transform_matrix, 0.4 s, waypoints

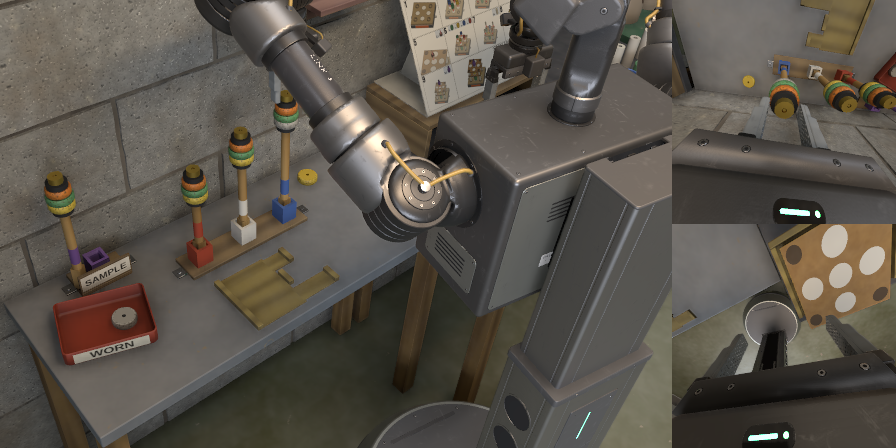R 358 -199 1046, 0 0 -100, 0 -100 0, 110. L 552 204 1054, 0 0 -100, -12 99 0, 40. Base. Camera -554 767 1850, 62 -39 -68, -49 -87 6
right matrix: 1.000 0.000 -0.001 0.358 0.000 -1.000 -0.001 -0.199 -0.001 0.001 -1.000 1.046; gripper: 0.110
left matrix: -0.993 -0.122 0.000 0.552 -0.122 0.993 0.002 0.204 0.000 0.002 -1.000 1.054; gripper: 0.040
base: 0.000 0.000 0.000

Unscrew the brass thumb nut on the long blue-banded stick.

right matrix: 1.000 0.000 -0.001 0.358 0.000 -1.000 0.000 -0.199 -0.001 0.000 -1.000 1.045
left matrix: -0.984 0.180 0.001 0.551 0.180 0.984 0.003 0.204 -0.001 0.003 -1.000 1.053
base: 0.000 0.000 0.001
